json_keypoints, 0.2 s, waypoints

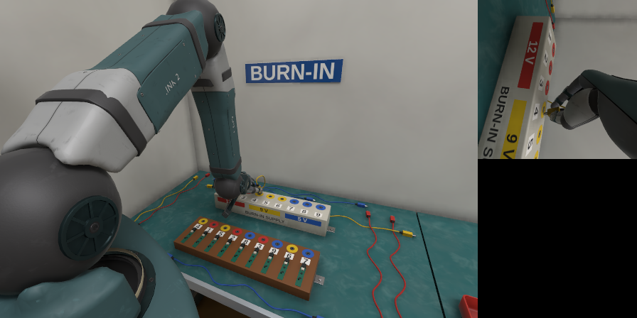R 599 233 84, 74 -20 -64, 38 91 15, 0, tips 9 41 123, 16 59 126, 7 45 62. Base. Camera 62 -236 508, 64 66 -39, 70 -71 -6
{"arm": {"points": [510.5, 257.1, 160.8, 595.5, 223.6, 82.3, 603.2, 241.9, 85.4], "thumb": [8.7, 40.5, 122.6], "index": [15.9, 59.1, 126.2], "middle": [6.6, 44.9, 62.4]}, "base": [0.0, 0.0, 0.000]}

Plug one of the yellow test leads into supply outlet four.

{"arm": {"points": [511.9, 256.0, 158.2, 596.3, 222.5, 79.2, 604.0, 240.8, 82.1], "thumb": [24.2, 64.0, 111.6], "index": [21.2, 30.6, 113.2], "middle": [6.5, 44.9, 62.6]}}
